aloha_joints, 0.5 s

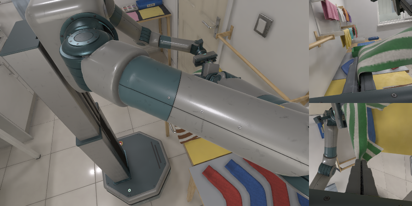R joints 88 53 -123 129 99 -12 74, 431 -60 1090, 1 82 -57, -35 -53 -77, 2. L joints 32 25 -47 71 132 -60 -99, 597 -12 1009, -1 -100 -4, -100 1 0, 3. Torso joints 905. Base. Camera 132 -585 1641, 12 63 -77, 95 -30 -9
[0.563, 0.429, -0.825, 1.247, 2.306, -1.053, -1.728, 0.03, 1.543, 0.916, -2.143, 2.245, 1.724, -0.203, 1.289, 0.02, 0.905, 0.000, 0.000, 0.000]

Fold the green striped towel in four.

[0.563, 0.429, -0.825, 1.247, 2.306, -1.054, -1.728, 0.05, 1.547, 0.916, -2.151, 2.249, 1.706, -0.195, 1.300, 0.10, 0.906, 0.000, 0.000, 0.000]
